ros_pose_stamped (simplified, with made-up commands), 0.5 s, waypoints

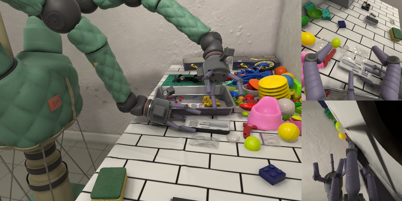R 657 18 27, 97 -3 -23, -23 1 -97, 56. L 738 14 110, 17 -80 -57, -65 -53 55, 102. Camera 720 -664 399, -27 88 -39, 96 26 -7
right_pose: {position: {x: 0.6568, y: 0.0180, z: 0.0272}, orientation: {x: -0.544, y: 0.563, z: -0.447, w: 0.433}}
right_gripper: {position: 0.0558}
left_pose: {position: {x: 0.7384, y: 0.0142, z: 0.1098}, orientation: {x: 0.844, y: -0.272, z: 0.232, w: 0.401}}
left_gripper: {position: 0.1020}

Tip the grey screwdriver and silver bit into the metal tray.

right_pose: {position: {x: 0.6561, y: 0.0085, z: 0.0287}, orientation: {x: -0.545, y: 0.563, z: -0.446, w: 0.432}}
right_gripper: {position: 0.0163}
left_pose: {position: {x: 0.7373, y: 0.0106, z: 0.0732}, orientation: {x: 0.844, y: -0.272, z: 0.232, w: 0.401}}
